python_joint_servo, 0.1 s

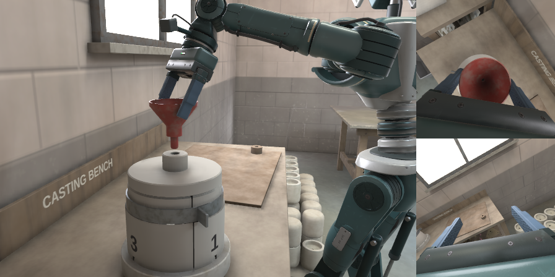R joints -33 28 76 134 -63 76 -25, 278 -389 385, 82 52 -22, 48 -85 -20, 110. L joints 93 133 -77 103 -110 88 51, 105 726 338, 5 45 -89, 99 -12 0, 95. Torso joints 476. Base. Camera -453 1074 434, 76 -60 -23, -62 -79 1
right.servo_j([-0.572, 0.497, 1.333, 2.341, -1.105, 1.331, -0.439])
right.gripper.move(0.110)
left.servo_j([1.618, 2.319, -1.348, 1.795, -1.918, 1.533, 0.886])
left.gripper.move(0.095)
torso.move(0.476)
base.move(0.000, 0.000, 0.000)

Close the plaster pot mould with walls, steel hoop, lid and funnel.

right.servo_j([-0.572, 0.496, 1.332, 2.340, -1.105, 1.332, -0.440])
left.servo_j([1.623, 2.332, -1.380, 1.802, -1.926, 1.507, 0.889])
left.gripper.move(0.085)
